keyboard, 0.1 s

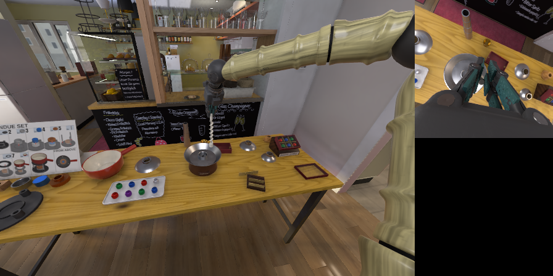R 16 273 694, -12 89 45, 96 -1 27, 11. Base. Camera 1444, 0 53 85, 100 0 0

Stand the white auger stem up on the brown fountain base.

> a14 f4 s8 q1 x11
